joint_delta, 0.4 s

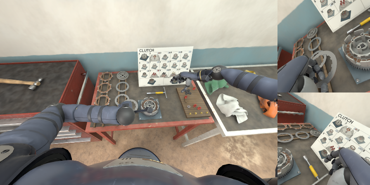R joints 81 58 -102 88 131 -35 -36, 555 -209 968, -14 33 -93, 72 68 14, 54, tips 15 0 124, 15 94 125, 6 44 74, -10 40 66, -21 39 60. L joints 43 31 -84 130 12 -109 100, 368 81 905, -4 -1 -100, -96 -27 4, 2, tips 17 -34 106, 19 -58 109, 7 -43 70, -10 -41 62, -22 -39 56. Torso joints 774. Base. Camera 123 6 1475, 58 5 -82, 8 -100 0

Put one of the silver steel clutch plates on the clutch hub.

R500500500500500500500499t500500500m500499499r500500500l501500500 L538352483372498511460498t500498499i500504498m500500500r500500500l500500500 B500500500
